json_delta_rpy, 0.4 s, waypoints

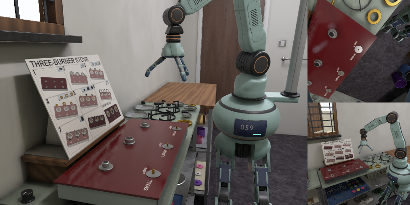R 220 -359 274, 0 0 -100, 0 100 0, 142, tips 0 -109 127, 95 55 129, -95 55 129. Base. Camera 1231 -242 408, -96 -19 -23, -19 98 0

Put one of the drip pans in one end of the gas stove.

{"arm": {"position": {"x": -11.1, "y": -5.5, "z": -4.5}, "rotation": {"roll": 0.0, "pitch": 0.0, "yaw": -1.0}, "thumb": {"thumb_x": 0.0, "thumb_y": 2.9, "thumb_z": 2.4}, "index": {"index_x": -2.9, "index_y": -1.4, "index_z": 1.9}, "middle": {"middle_x": 2.9, "middle_y": -1.4, "middle_z": 1.9}}, "base": {"forward": 0.1, "left": 0.1, "turn_left": 0.0}}
